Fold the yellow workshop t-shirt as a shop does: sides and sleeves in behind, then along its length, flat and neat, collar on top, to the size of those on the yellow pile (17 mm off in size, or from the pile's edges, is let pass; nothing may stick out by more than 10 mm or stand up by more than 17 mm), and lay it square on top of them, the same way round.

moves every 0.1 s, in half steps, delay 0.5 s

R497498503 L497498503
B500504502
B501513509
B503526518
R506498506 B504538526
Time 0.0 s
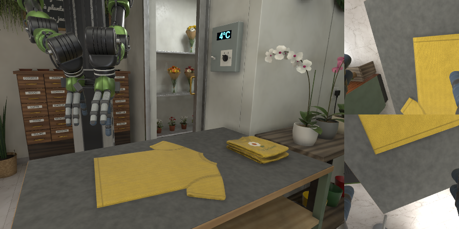C512 R420541425500600500514500401126t500425646i512574647m488574647e370463473 L455539387507588453487548587126t500575645i512426647m488426647e440476484

B504548533
B504554537
B504557539
B504555538
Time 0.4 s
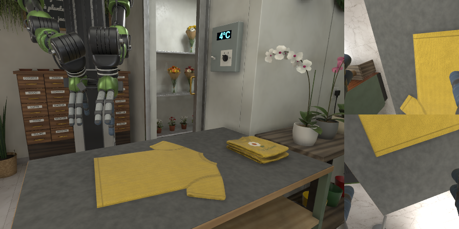C512 R424541426500600500516500401126t500425646i512574647m488574647e373463473 L459539389508588453486548587126t500575645i512426647m488426647e443476485

B503550535
B503541529
B502531521
B502518513
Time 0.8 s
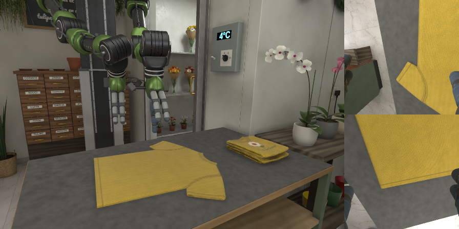C512 R464541434500600500527500404126t500425646i512574647m488574647e407463476 L503540401512588454476548585126t500575645i512426647m488426647e476476496

hold
hold
hold
hold
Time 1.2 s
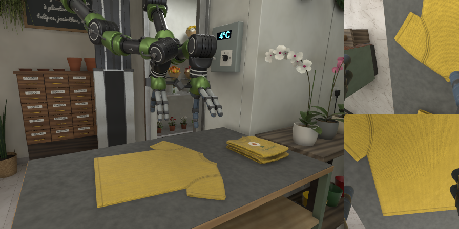C512 R490541444499600500534500406126t500425646i512574647m488574647e428464480 L531539414516588455470548582126t500575645i512426647m488426647e495477505

hold
hold
hold
hold
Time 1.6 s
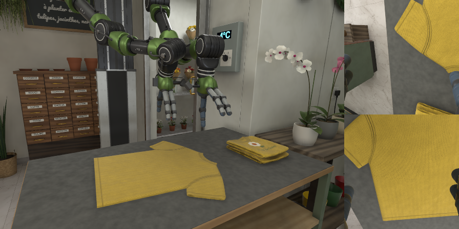C512 R494541445500600500536500407126t500425646i512574647m488574647e434464481 L535539416517588455469548582126t500575645i512426647m488426647e500476507

hold
hold
E494499
L499498503 E473497
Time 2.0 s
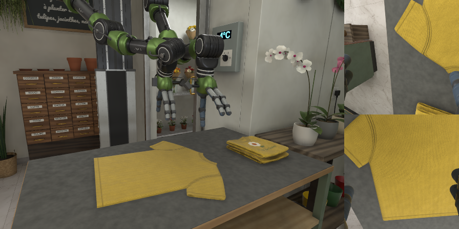C512 R494541446500600500536500407126t500425646i512574647m488574647e434463481 L536539416517588455468548582126t500575645i512426647m488426647e500476507

E442494
E413491
E399489
E408490
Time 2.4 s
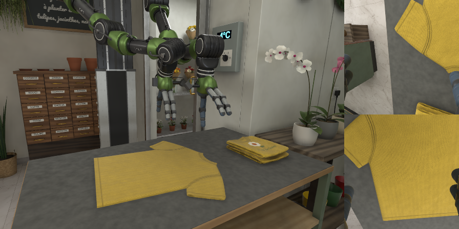C512 R494541445500600500536500407126t500425646i512574647m488574647e434463481 L536539416517588455469548582126t500575645i512426647m488426647e501476507

E437493
hold
hold
hold
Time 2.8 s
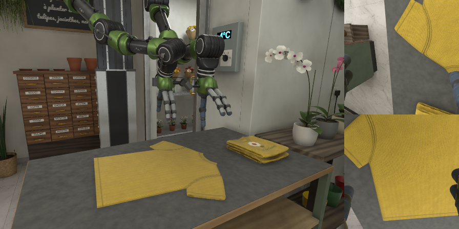C512 R494541445500600500536500407126t500425646i512574647m488574647e434463481 L536539416517588455469548582126t500575645i512426647m488426647e501476507

hold
hold
hold
R484498487499502497500t500503500i500497500m500497500 L496498503t500497500i500504500m500504500
